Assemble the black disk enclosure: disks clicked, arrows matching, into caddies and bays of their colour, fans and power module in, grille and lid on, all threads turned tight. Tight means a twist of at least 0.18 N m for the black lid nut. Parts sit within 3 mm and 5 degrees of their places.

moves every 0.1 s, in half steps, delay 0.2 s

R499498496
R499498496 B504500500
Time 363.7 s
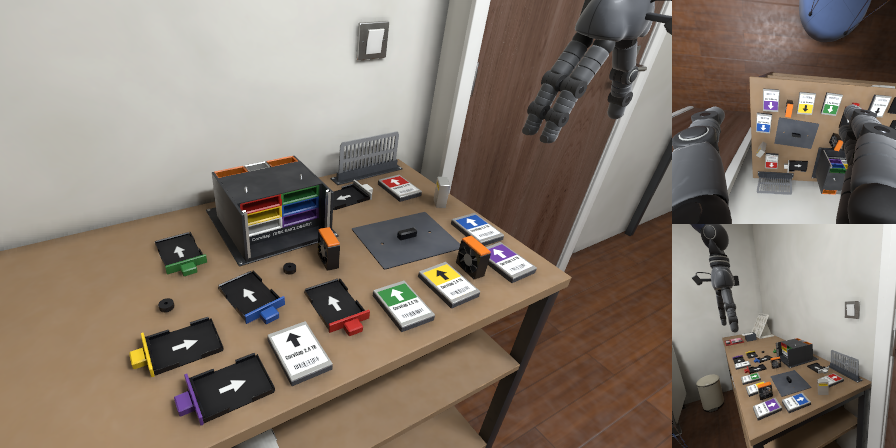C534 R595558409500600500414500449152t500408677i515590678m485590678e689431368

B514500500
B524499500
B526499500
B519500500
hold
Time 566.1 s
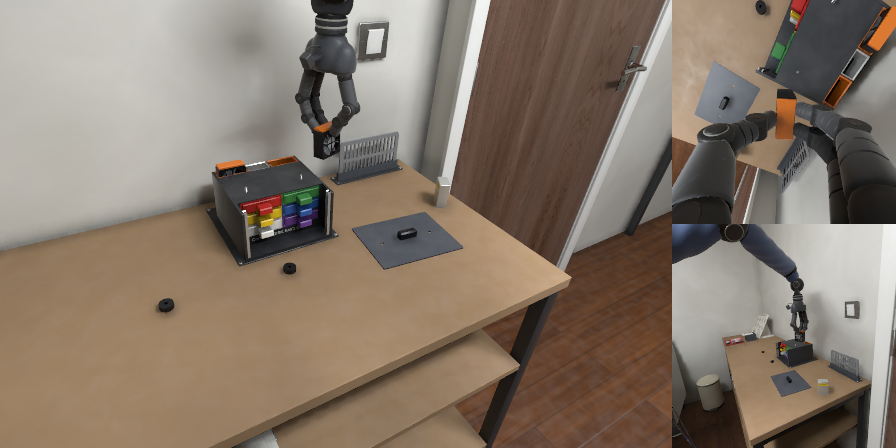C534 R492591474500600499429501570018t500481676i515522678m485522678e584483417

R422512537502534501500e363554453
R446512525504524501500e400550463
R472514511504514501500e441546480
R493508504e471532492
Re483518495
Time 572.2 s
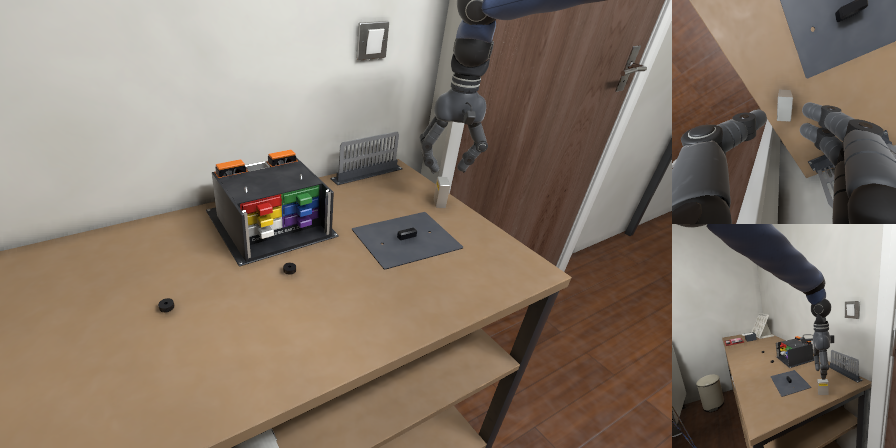C534 R573619490500600500400500504046t500465676i515533678m485534678e652493423

R499496498
R497494497
hold
hold
hold
R501506498t500503500i500496500m500497500
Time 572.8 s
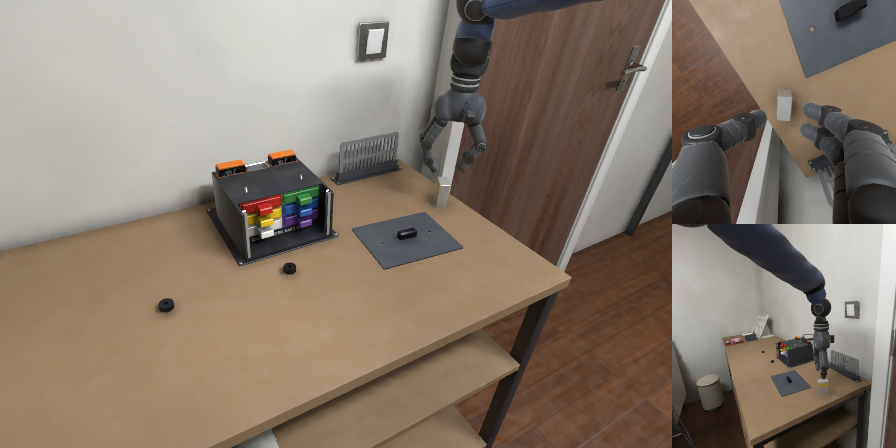C534 R572619490500600500400500504046t500465676i515533678m485534678e651493423

R501518498m500496500e498534508
R500536500500498500500t500504500i500496500e499550510
R500546500t500504500i500496500m500496500e493548511
R501542498t500504501i500496501m500496501
R499526498t500503501i500496501m500496501
R499510498t500504500i500495500m500496500
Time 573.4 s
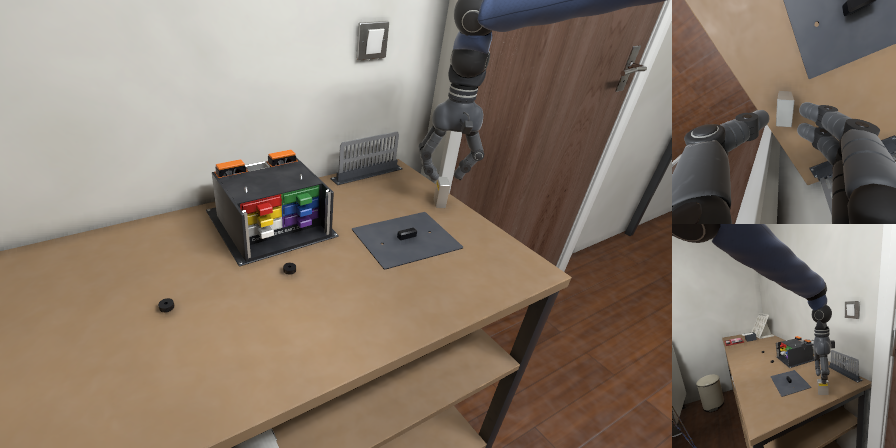C534 R572629491500600499400500503035t500471676i515528678m485528678e651501425

R499500496t500505500i500494500m500494500
Rt500505500i500494500m500494500
Rt500505500i500494500m500495500
Rt500502500i500499500m500494500
Rt500507498i500494498m500494498
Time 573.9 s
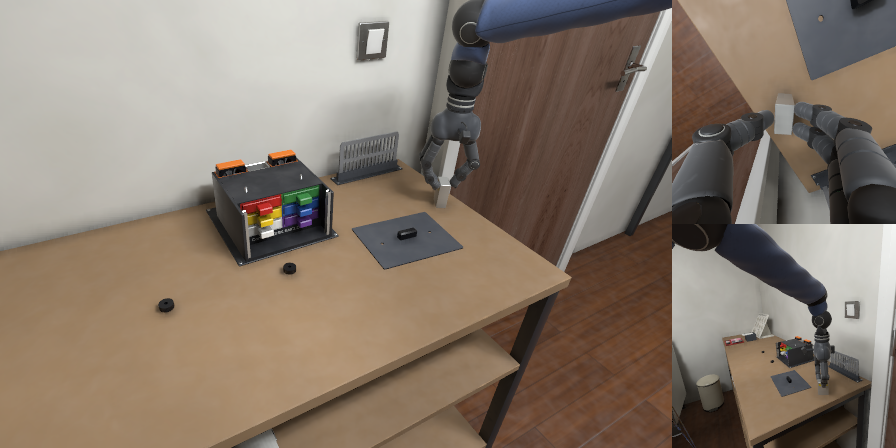C534 R572630491500600500400500503023t500476677i515521679m485522679e651502425

Rt500520492i500484494m500485494
Rt500532484i500474489m500476489
Rt500535481i500472487m500473487
Ri500471487m500472488
R499492498
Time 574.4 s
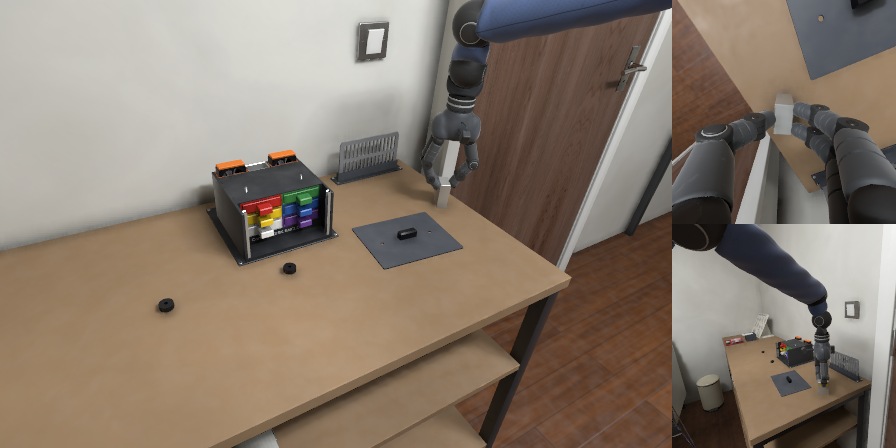C534 R572630491500600500400500503019t500479676i515520678m485520678e651502425

R499478498
R497458497t500533483
R487428494501502498500
R475402493501506498500e483460495
R463388492500510500500e474452495
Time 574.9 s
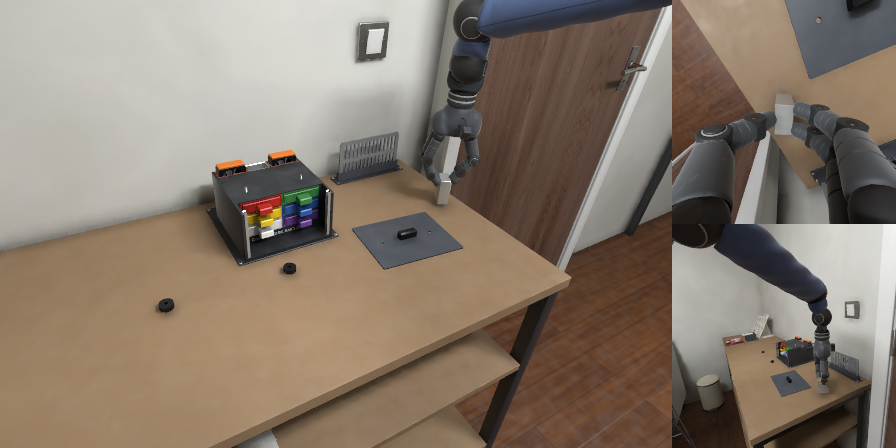C534 R572625491500600500400500503018t500479676i515520678m485520678e652499424

R456390493500512500500e468454496
R445398489500514500500e455460498
R431408488500518500500e438462500
R413426485498522499500e418454497
R399446483500526500500e403462499
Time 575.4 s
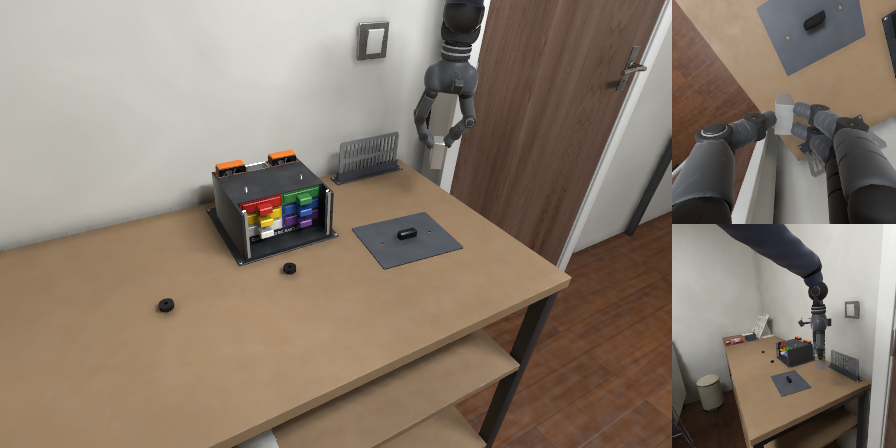C534 R561599489500600500401500514018t500479676i515520678m485520678e644486423

R391470483501528498500e398488502
R389488481500530500500e397508506
R387496482500530500500e391500498
R387496482500530500500e388498493
R385494480502530501500e390512493
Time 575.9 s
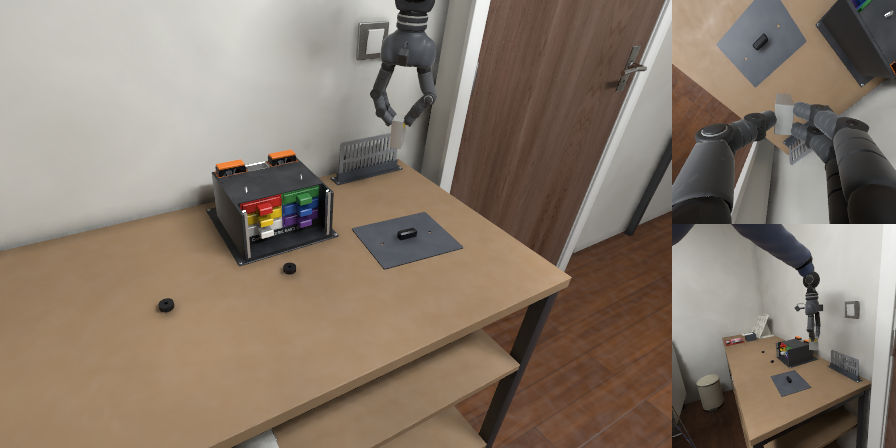C534 R531590485500600500409500540018t500479676i515520678m485520678e618480422

R385494480502530501500e390524491
R387498482500530500500e388526485
R385498482499530502500e378514476
R385496480501530502500e377514471
R387496480502530501500e374528466
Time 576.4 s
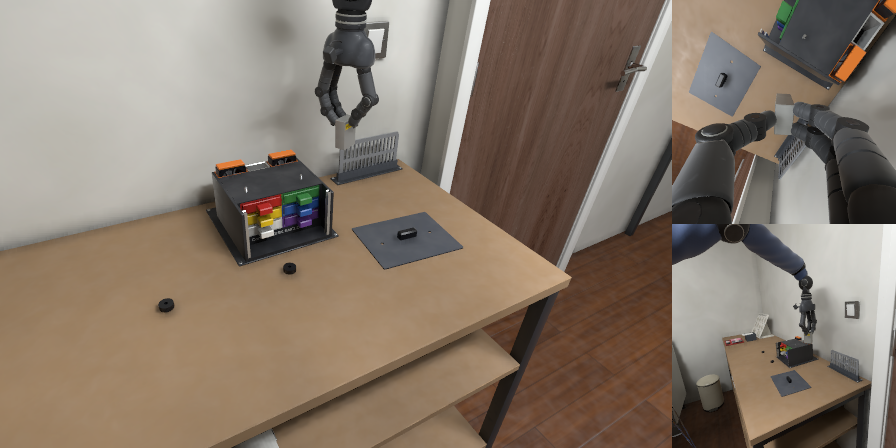C534 R500590481500600499423501564018t500479676i515520678m485520678e589482418

R387498480502530501500e369546463
R389504483502530501500e363552453
R395512482502528501500e364548443
R407516483502524501500e368556438
R435520487502516501500e401556451
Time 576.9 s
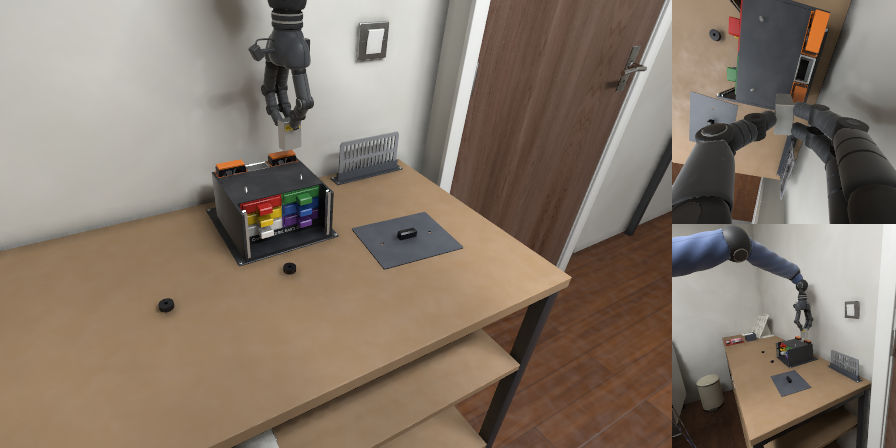C534 R471591477500600499443501582018t500479676i515520678m485520678e556490407

R463520490502510501500
R491512495
R501504496
R503498497
hold
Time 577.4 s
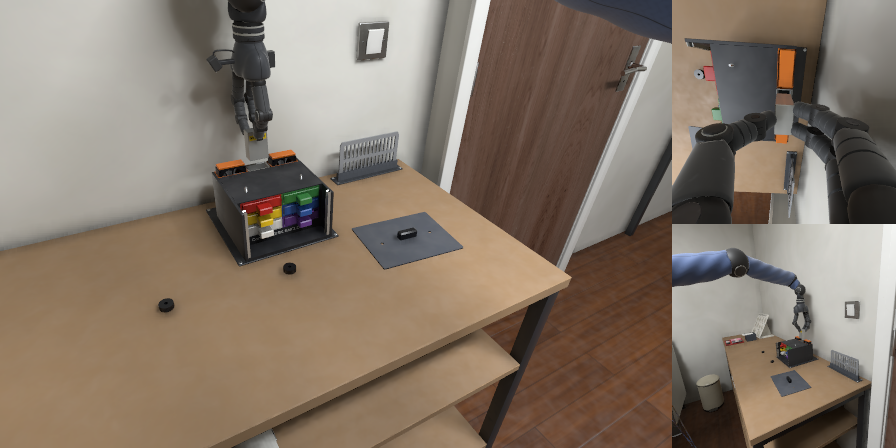C534 R461596476501600500451500587018t500479676i515520678m485520678e544497401

hold
R501504496
R501510496500498500500
R499520496
R502526494
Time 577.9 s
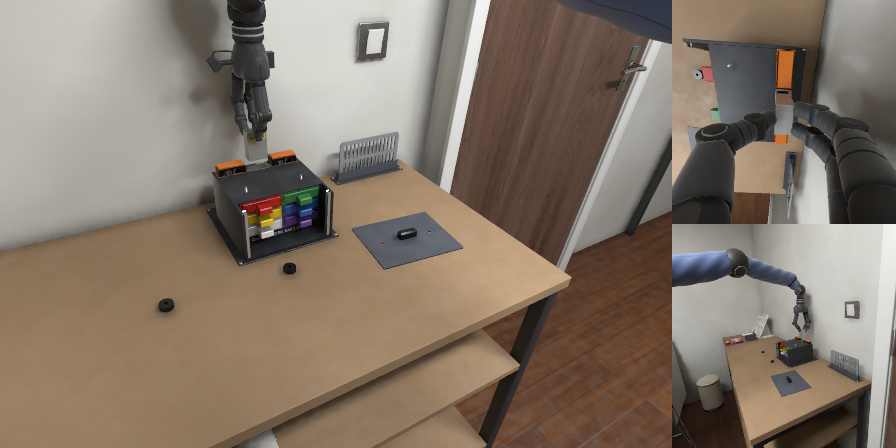C534 R461596476500600500450500587018t500479676i515520678m485520678e543498400

R502534494
R503538495
R504540493
R504540493
R504534493
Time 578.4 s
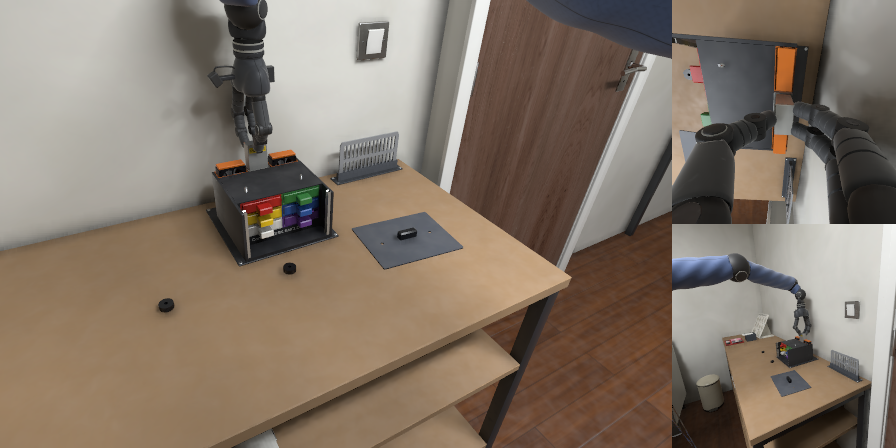C534 R461606476501600500450500586018t500479676i515520678m485520678e543504402

R502536494m500472487
R502538494
R502544494
R502536494
hold
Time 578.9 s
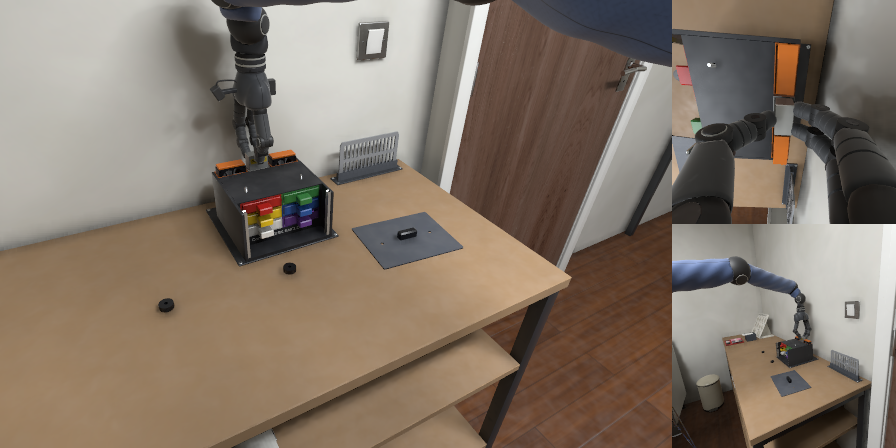C534 R461612475500600500450500587018t500479675i515520678m485520678e543508402

hold
R501506496t500520492i500484494m500484494
R499496496t500502500i500498500m500498500
R499494496t500499500i500501500m500501500
R502492494t500498500i500503500m500503500
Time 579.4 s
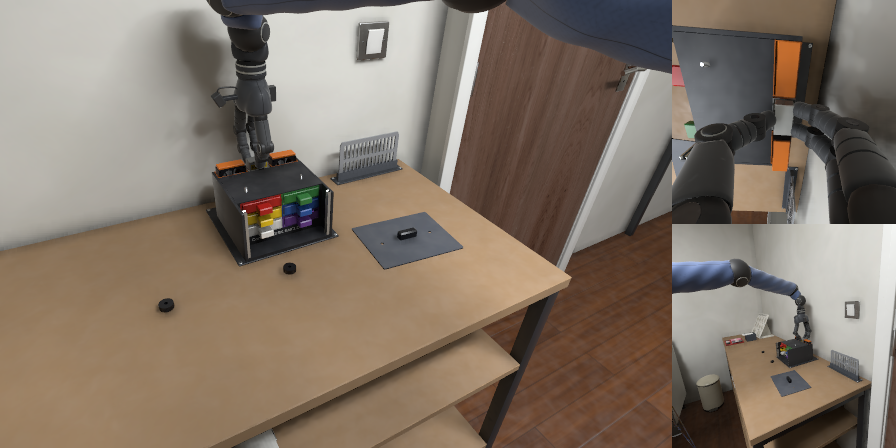C534 R461613476500600500450500586019t500478676i515519678m485519678e543508402

R502480494t500498499i500504500m500504500e488496491
R503464495500496500500t500495500i500507500m500507500
R513454497499486498500t500494500
R528454503497472497500t500497500
R549464511495448495500t500499500i500502500m500502500
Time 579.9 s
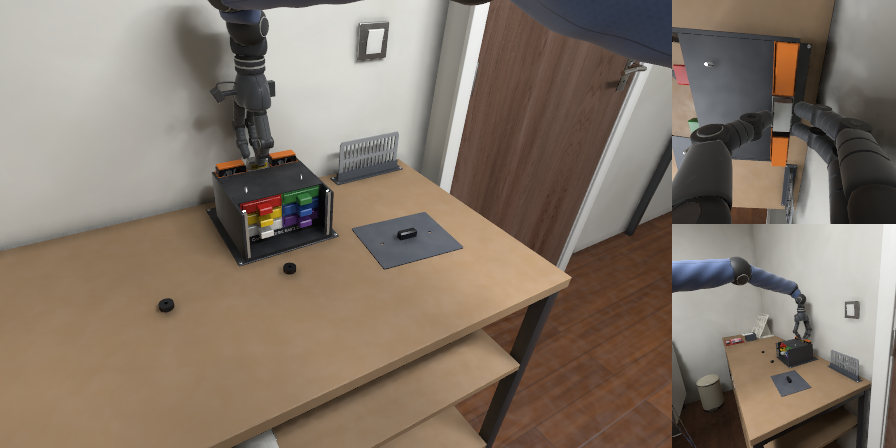C534 R461608476500600500448501585030t500472676i515525678m485525678e543503402

R566478518492430492500
R568488518492426490500m500501500
R562490517495432488500e481502487
R561490518497432489500e480518490
R561492518497430487500e485530496
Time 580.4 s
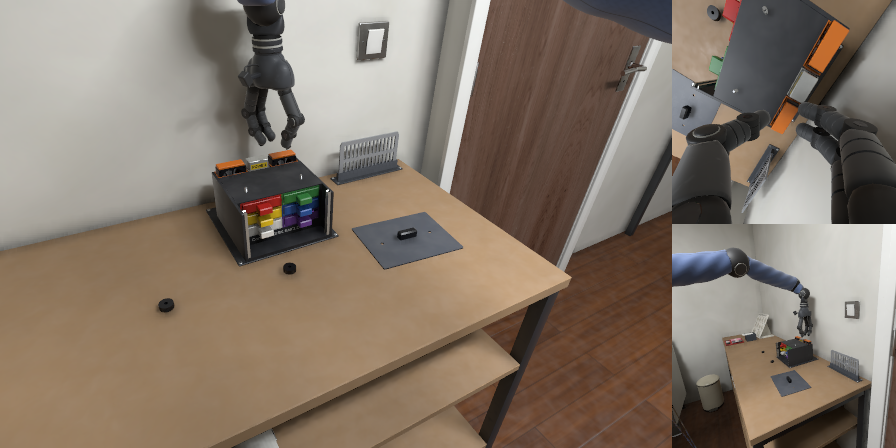C534 R476601481509600496410510542036t500470676i515528678m485528678e545495401

R564494523497426487500e499514502
R567496526500420485500e518488509
R574496532504414485500e539466519
R575496537507408483500e564458525
R574498540508406486500e585472539
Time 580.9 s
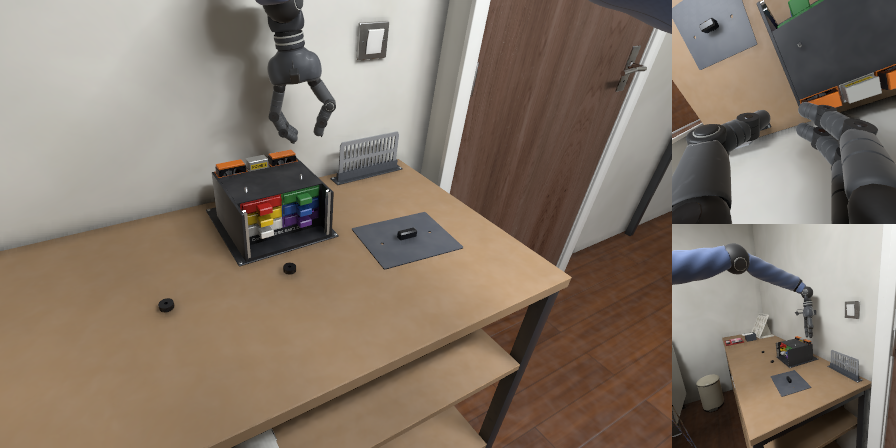C534 R491600489519598504404520481036t500470676i515528678m485528678e553490405

R569502543509408488500e608490552
R568504547513410489500e621488551
R565508551515410492500
R565514552516408494500
R566522557515406498500
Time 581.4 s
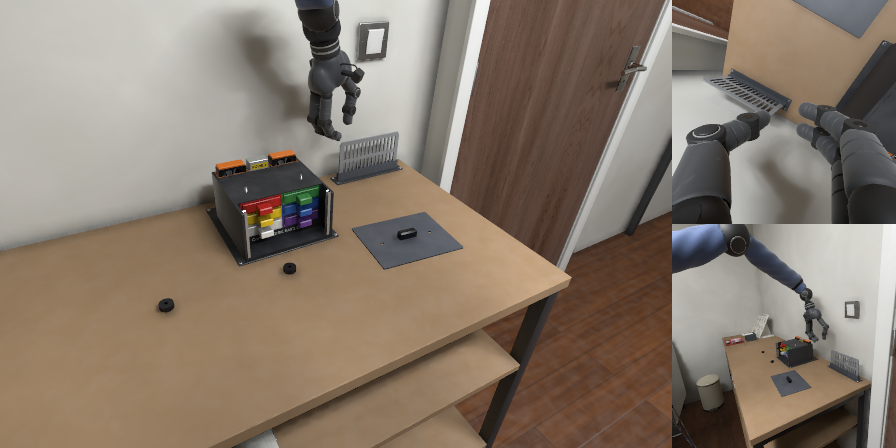C534 R512602503516594532459535416036t500470676i515528678m485528678e582480416

R565528561516406500500e632490525
R559530559515414504500e636516526
R551528551513426506500e643554532
R539520541509444505500e625572529
R527512530507462504500e587566521
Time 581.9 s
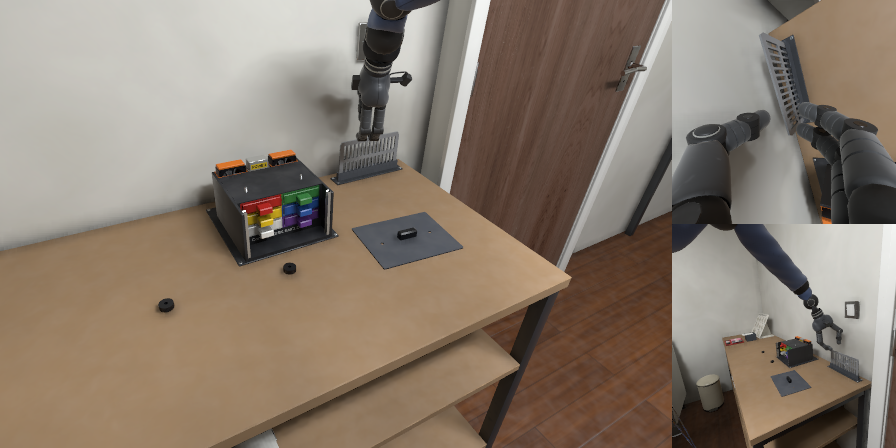C534 R527609519485588544529547417036t500470676i515528678m485528678e617480422

R511502513503478505500e549542511
R504498501501492502500e521526506
hold
hold
R498498499i500499500m500499500
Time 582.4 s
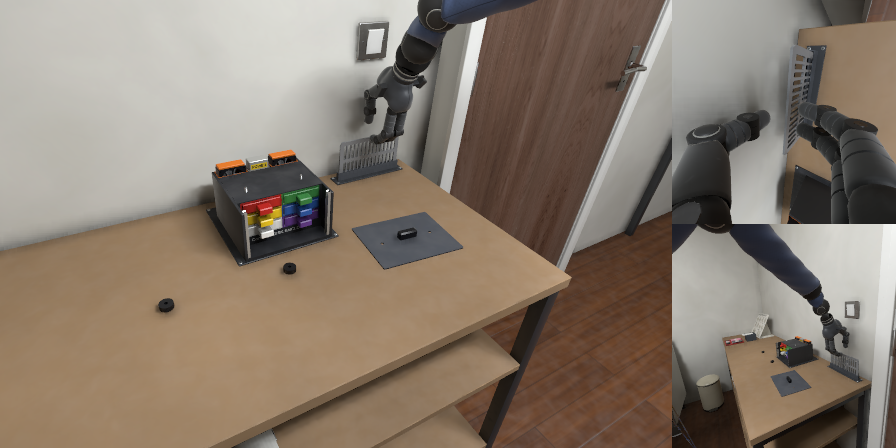C534 R530611523476587543543550425036t500470676i515528678m485528678e630487425

R498506501t500504501i500495500m500495500
R498516501e498534508
R497530503t500504500i500495500m500495500e501556513
R496542507t500506500i500495500m500495500e498566514
R496536507t500506500i500495500m500495500e495556511
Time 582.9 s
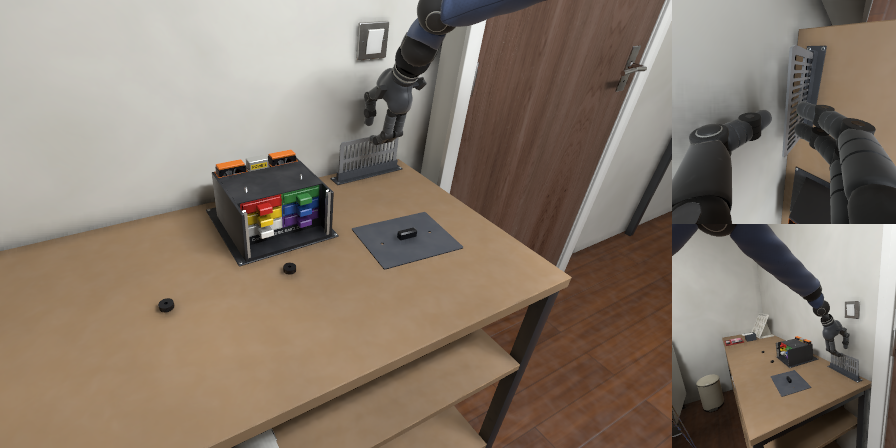C534 R530615524476587543543549425028t500474677i515524678m485524678e630493426

R497522503t500505500i500495500m500495500e498544508
R498506499t500505500i500495500m500495500
R501500498t500505500i500495500m500495500
Rt500505500i500495500m500495500
Rt500505500i500495500m500495500
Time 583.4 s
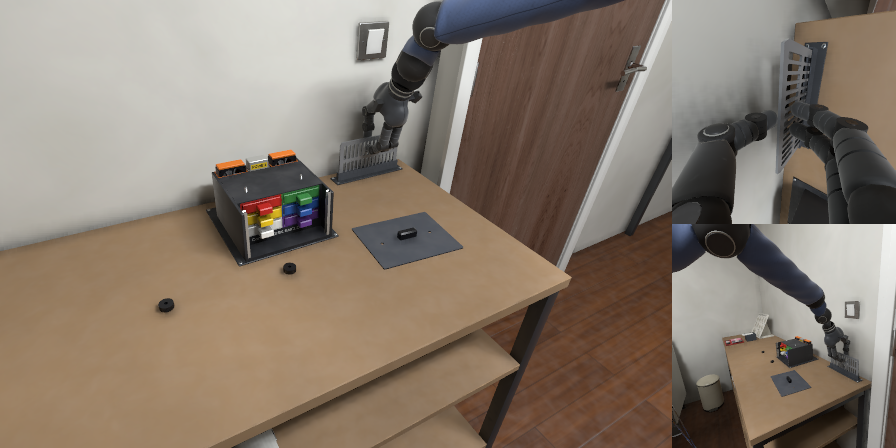C534 R529622526476587543543550425014t500481677i515517678m485517678e631500427

Rt500505500i500495500m500495500
Rt500501500i500499500m500499500
Rt500505497i500496498m500497498
Rt500509496i500493497m500494497
Rt500512494i500491496m500491496
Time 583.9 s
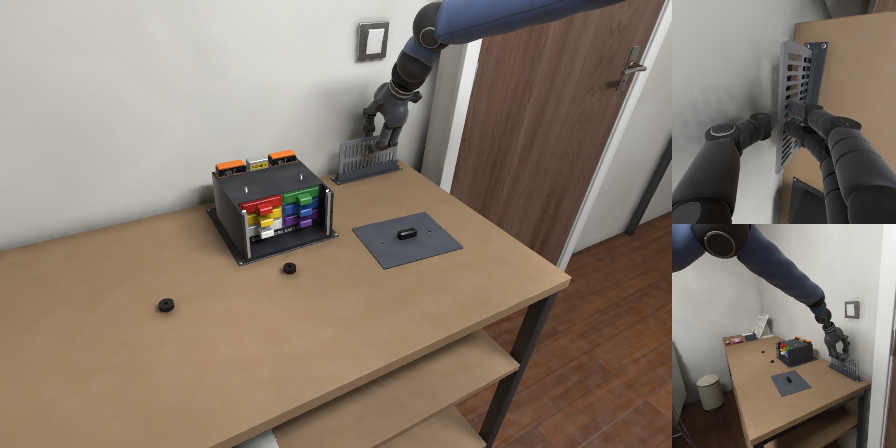C534 R529622526476587543543550425006t500485677i515513679m485513678e630500427

Rt500511495m500492497
Ri500491496m500491497
hold
R499494498
R499490498
R499486498e503518503
R499482496e512524503
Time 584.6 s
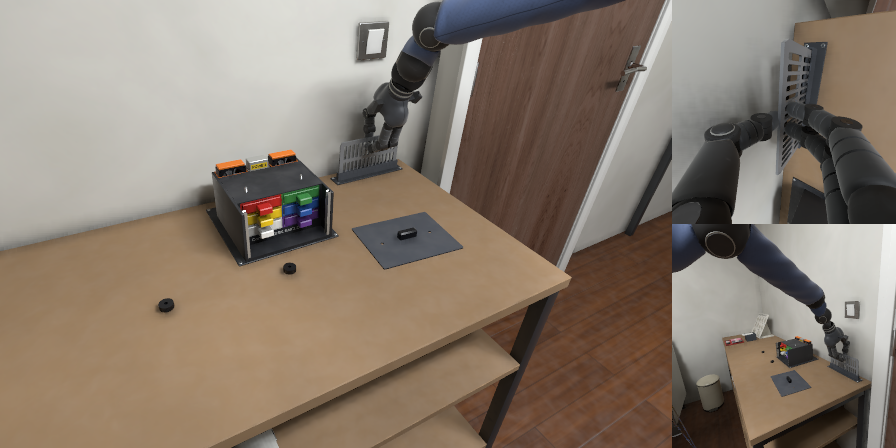C534 R529622525476587543543549424003t500487676i515512678m485512678e630500427

R502480494e512522503
R503476490e512512501
R506476485e518512501
R512476478e529514499
R514476473
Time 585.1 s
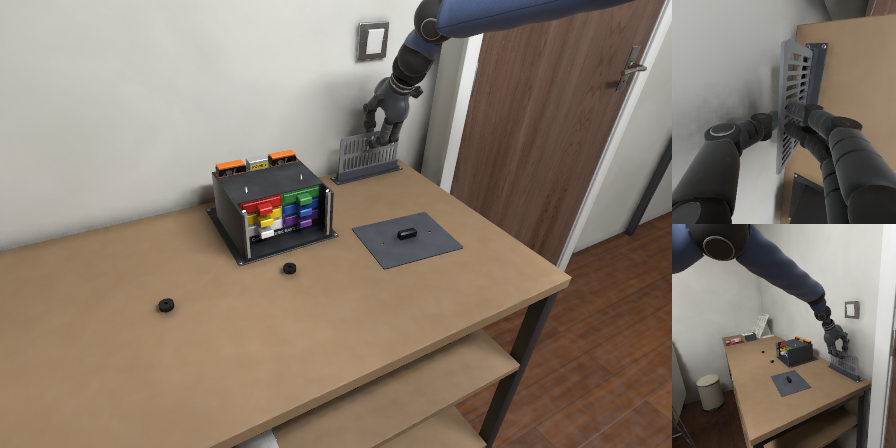C534 R530617524476587543543549424003t500487676i515512678m485512678e635502427

R516474471
R510464472
R505448460498500499500
R494432445494500498500
R475424431491500495500
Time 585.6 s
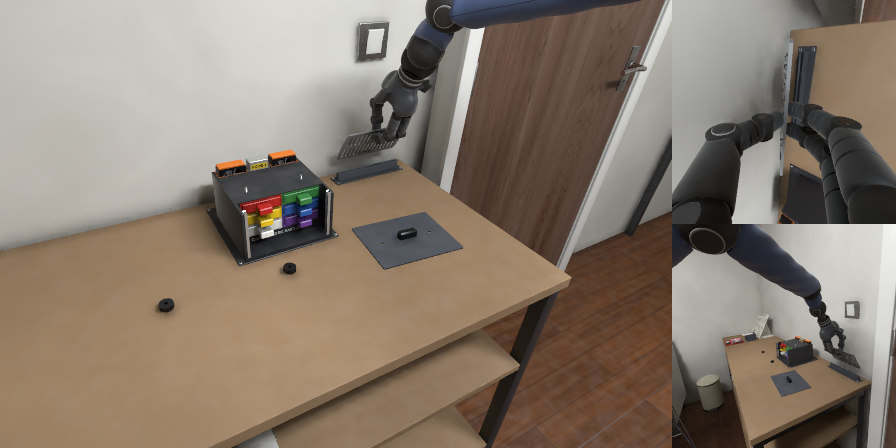C534 R533609517475587543543550424000t500489675i515511677m485511678e644499426

R457424428488500493500
R445430425484500490500t500507498i500492497e439452496
R442434424484500490500
R439440419484500490500
R440452414482500489500
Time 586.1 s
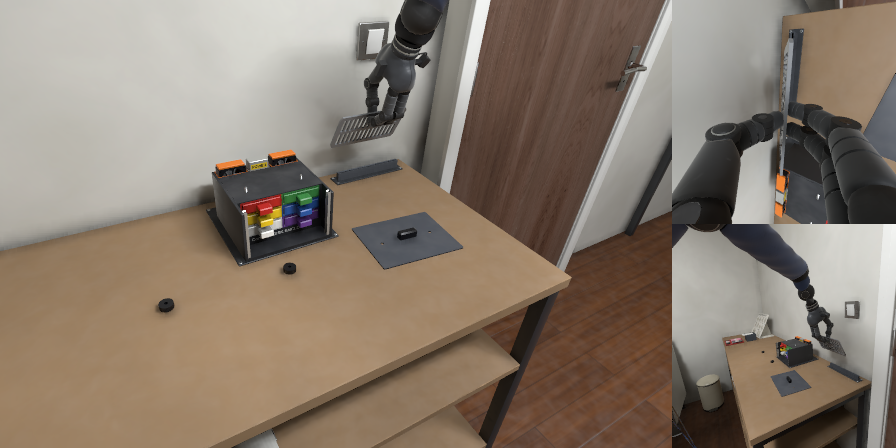C534 R525593500480591535545540420000t500489675i515511677m485511678e637486424

R437466411482500489500e413464491
R431478409480500490500e410466488
R430488407480500490500e409480490
R434496408482500489500m500491496
R434502408482500489500
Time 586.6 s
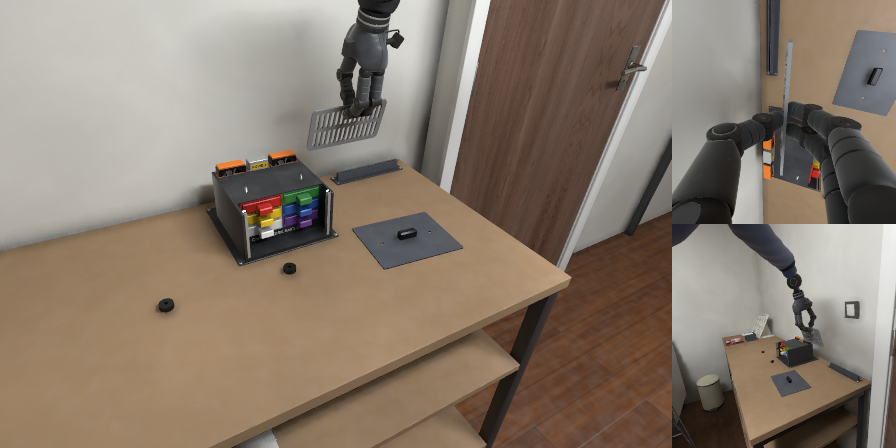C534 R509584478488597521548524415000t500489675i515511678m485511678e617477421

R434504408480500489500e405490483
R434504408480500489500e401480476
R434504408482500489500e405490477
R438510413484500491500e411500478
R446514423486500492500e421506479
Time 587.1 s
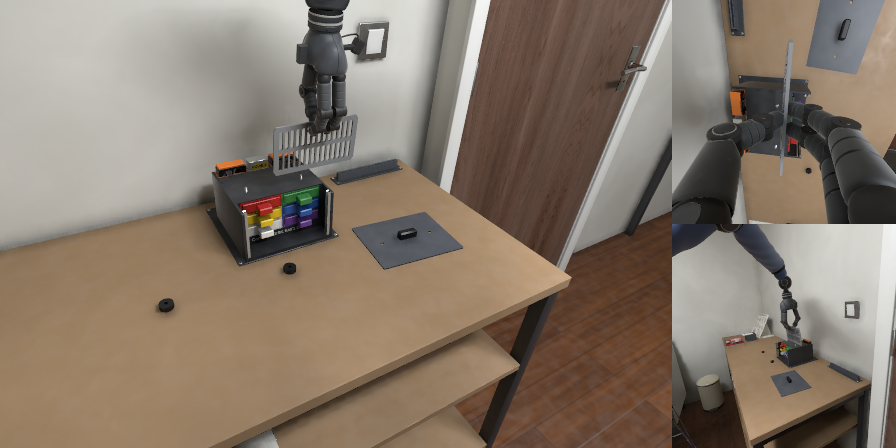C534 R490585452498600503549504413000t500489675i515511678m485511678e594474417

R463514447489500495500e442512486
R479514470493500496500
R495508488
hold
hold
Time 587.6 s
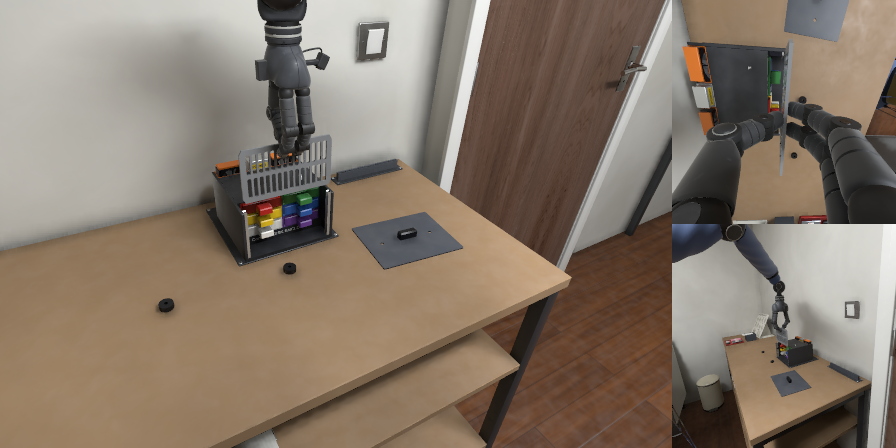C534 R481589440503600495549494413000t500489675i515511678m485511678e582475413

hold
R499502498501498502500
R501508496503498505500
R503514497503500503500
R501516498
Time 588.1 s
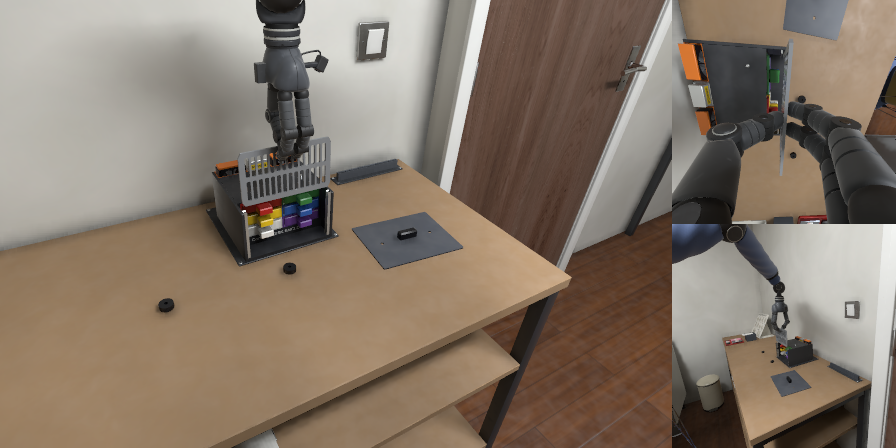C534 R481590440502600495550495413000t500489675i515511678m485511678e584475414

R499518498502500501500
R499518498
R501526496
R501538496
R501552496505500503500
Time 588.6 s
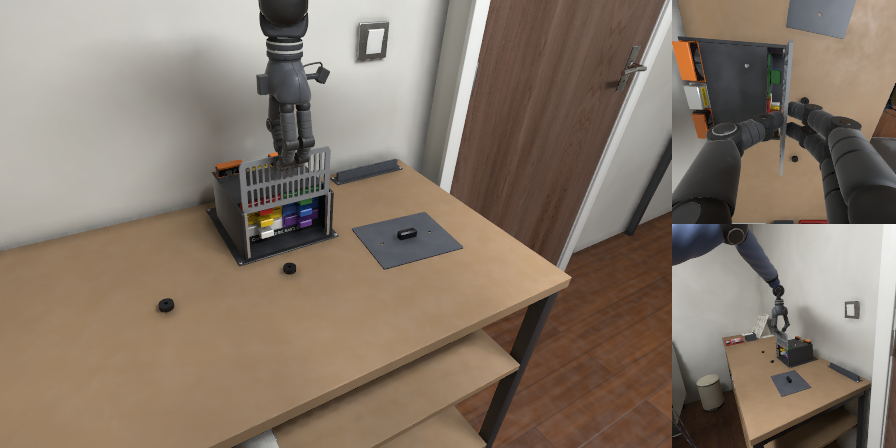C534 R482596440501600497550497413000t500489675i515511678m485511678e584479416

R499562496512500507500
R502566494516500509500
R500562494516500510500
R502552494512500507500e511530511
R501538496509500506500e504520507
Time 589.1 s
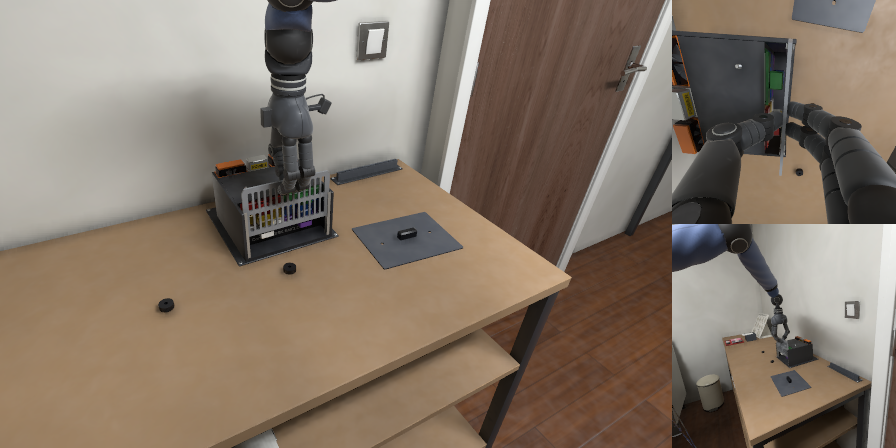C534 R482611440497600505550506414000t500489676i515511678m485511677e587488419

R499524496505500503500e499516504
R499516496
hold
hold
hold
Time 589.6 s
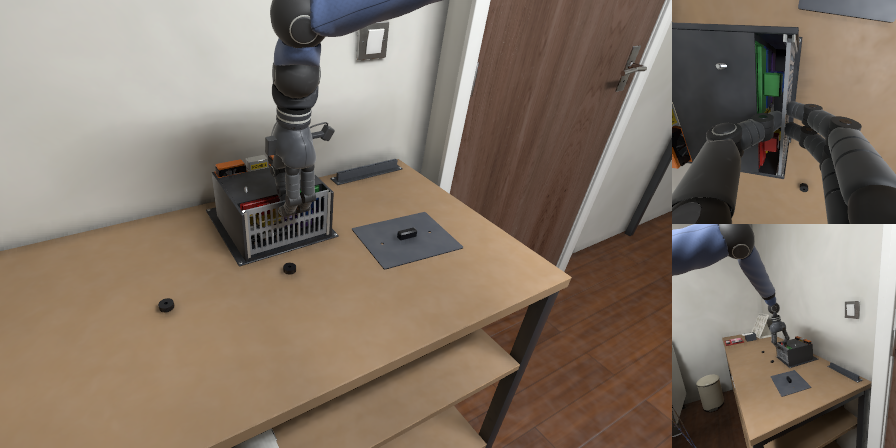C534 R482620439493599511550513414000t500489676i515511677m485511677e588490420

Rt500505498i500494498m500493497
R499494496t500502499i500498499m500498499
R499484496t500499500i500501500m500501500
R499476496t500498500i500502500m500502500
R499470496t500497500i500503500m500503500
R499472496t500496500i500504500m500504500
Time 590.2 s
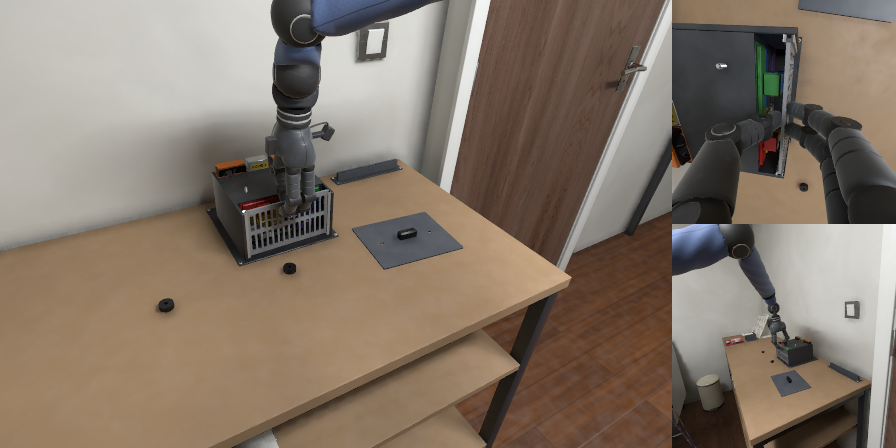C534 R482617439493599511549513414004t500486676i515513678m485513678e589489420

R501482498t500492500i500507500m500507500
hold
hold
hold
R502484499t500495500i500505500m500505500
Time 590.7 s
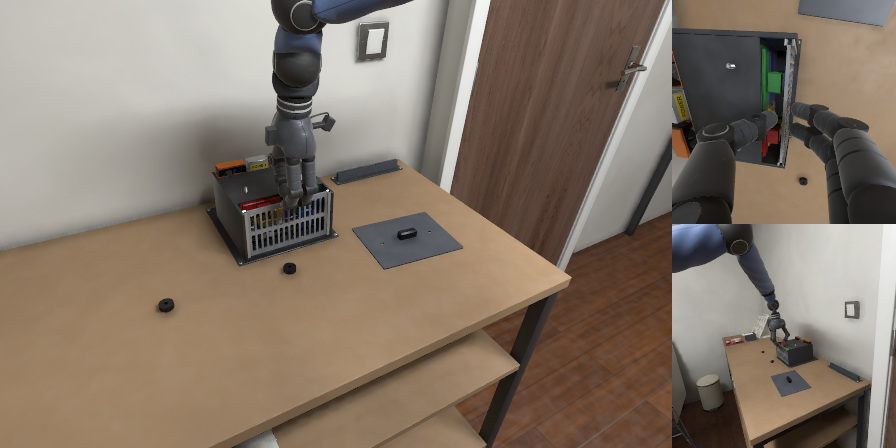C534 R482615439493599511549513414019t500478676i515520678m485520678e589487420

R511472499t500491500i500510500m500510500
R534470503498502499500
R564478509497504497500
R589482515497504497500e572486511
R603482519495504497500
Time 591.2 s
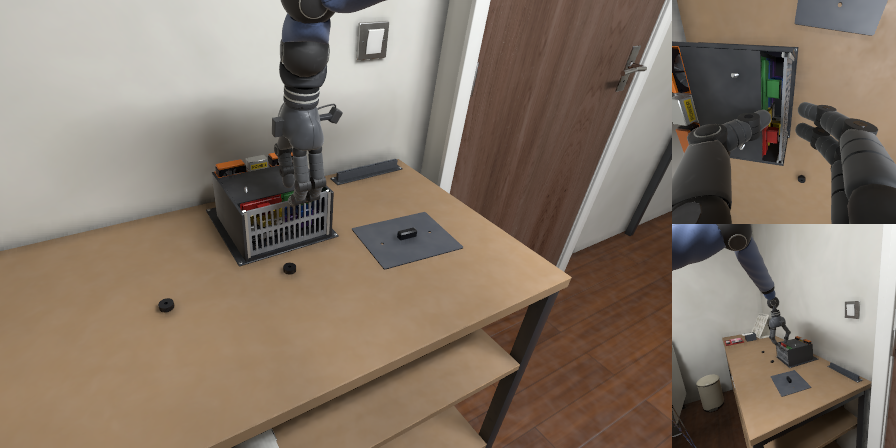C534 R492609441494599509548511413037t500470676i515529678m485529678e597484421

R608484521495504497500
R611492519493506496500
R609504519493506496500
R607518518495504495500e577514506
R599538518495504495500e567520505
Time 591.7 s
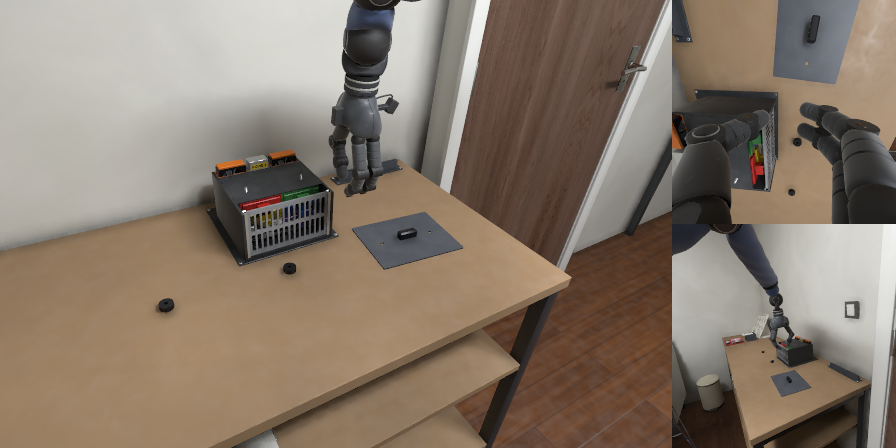C534 R518608446496600505545506411038t500469676i515530678m485530678e622483423

R591554516495504497500e562530506
R585566514495504497500
R575568514497504497500
R556554509
R534534503499502498500
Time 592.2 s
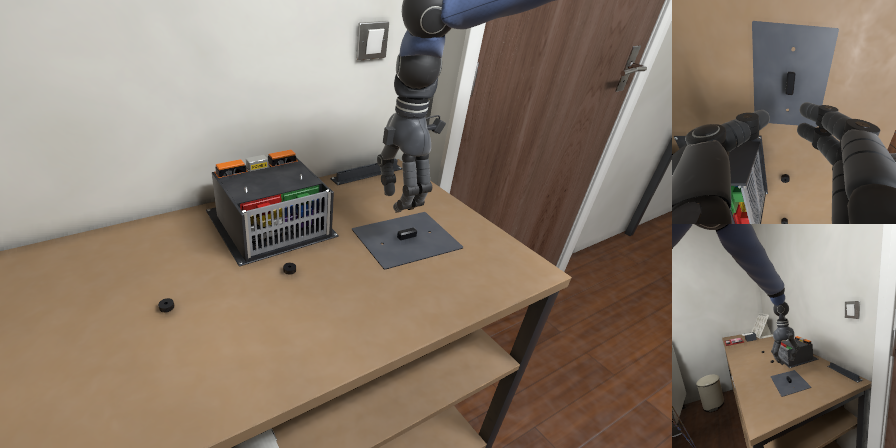C534 R542623451499600501542501409038t500469676i515530678m485530678e638490425

R515512500
hold
hold
R501508498t500503500i500497500m500497500
R501524498t500504500i500496500m500496500
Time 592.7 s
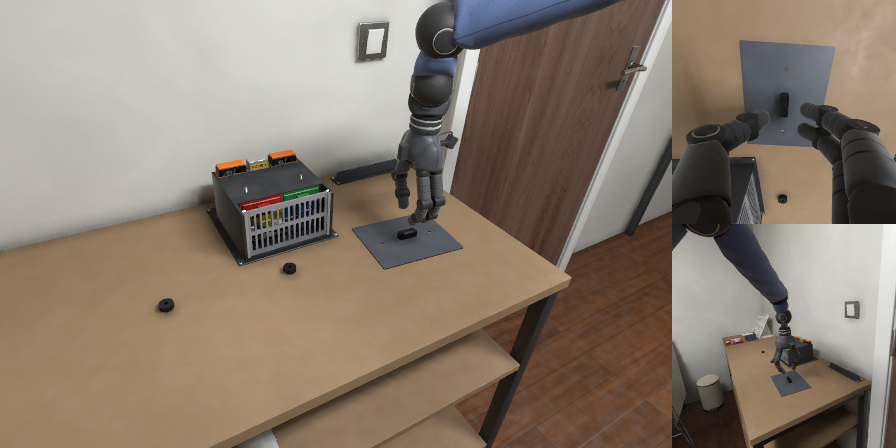C534 R546628452500600500541500409038t500469676i515530678m485530678e641493425

R501546498i500496500
R499558498t500504500i500496500m500496500e485534508
R499550498t500504500i500496500m500496500
R499532498t500504500i500496500
R501512496t500504500i500496500m500496500
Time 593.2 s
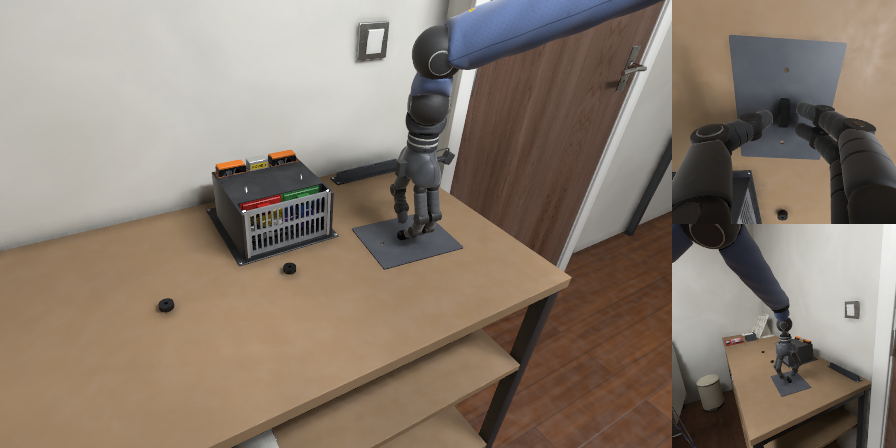C534 R546639452501600500541499409027t500475676i515524678m485524678e638499427

R501502496t500504500i500496500m500496500
Rt500504500i500496500
Rt500504500i500496500m500496500
Rt500504500i500496500m500496500
Rt500499500i500496500
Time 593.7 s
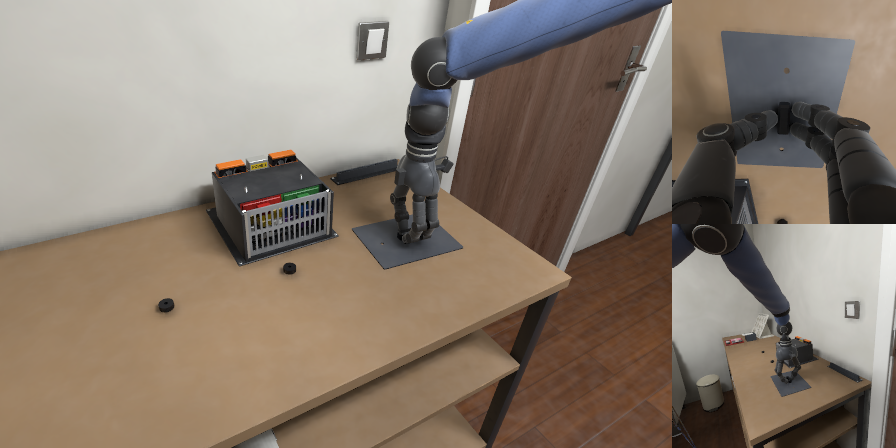C534 R547641452500600500541500409016t500481676i515519678m485519678e638500427

Ri500501500m500500501
Rt500512495i500491497m500492497
Rt500526488i500482492m500482492
Rt500534481i500474487m500474487
R499494498t500532482
R499480498i500474488
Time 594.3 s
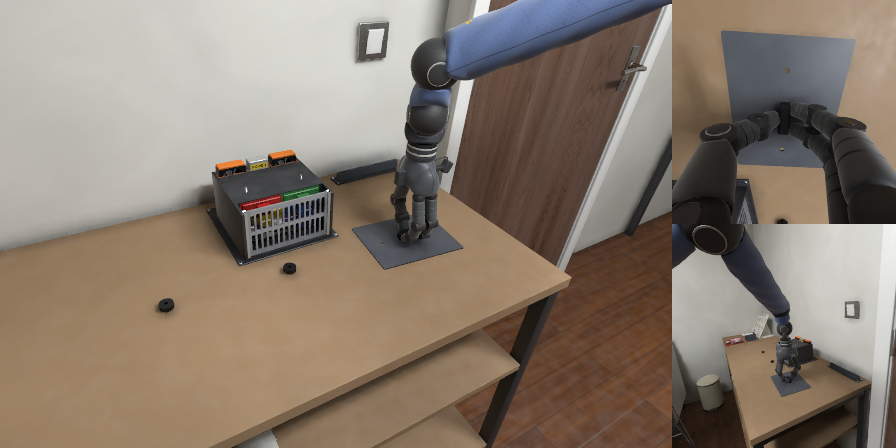C534 R546642452500600500541500409010t500484675i515516677m485516677e638501427

R497458497t500531483
R490428497
R482402497e501452490
R474388497500498500500e493442488
R468386498e485444488
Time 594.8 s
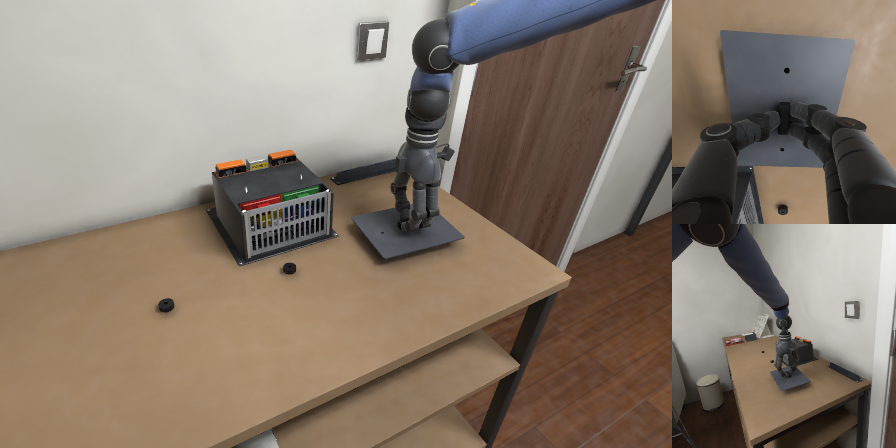C534 R544626452500600500541500409009t500484675i515516677m485516677e640494425

R453394498500498500500e470450490
R436408499e448458492
R416432498501496498500e421470495
R399452498e404482497
R389476497500496500500e393494496
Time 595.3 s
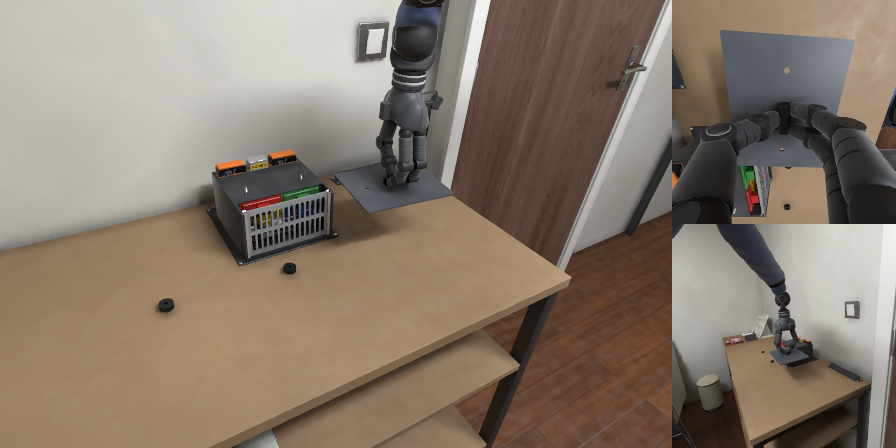C534 R528603452500600500543500410009t500484675i515516677m485516677e630480423

R388490499500496500500
R388496499500496500500
R387494497502496501500
R387496497502494501500
R389500497
